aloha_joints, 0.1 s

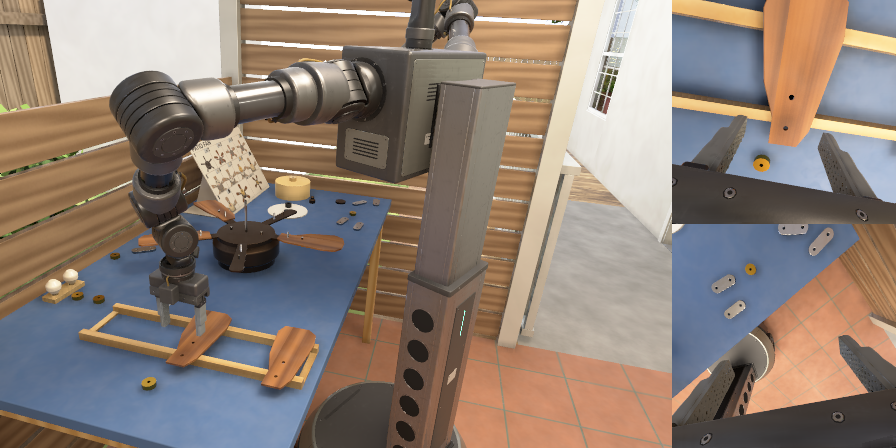R joints -33 133 4 127 -40 9 146, 382 -449 1075, 0 0 -100, 0 -100 0, 110. L joints 56 92 -109 115 -40 -18 37, 208 555 848, 0 0 -100, -92 -40 0, 76. Torso joints 840. Base. Camera -540 973 1436, 59 -71 -39, -75 -65 6
[0.984, 1.609, -1.907, 2.003, -0.690, -0.322, 0.646, 0.69, -0.578, 2.330, 0.062, 2.211, -0.706, 0.161, 2.543, 1.00, 0.840, 0.000, 0.000, 0.000]

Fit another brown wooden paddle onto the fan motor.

[0.953, 1.645, -1.932, 1.975, -0.623, -0.292, 0.631, 0.69, -0.580, 2.330, 0.063, 2.209, -0.705, 0.161, 2.543, 1.00, 0.840, 0.000, 0.000, -0.001]
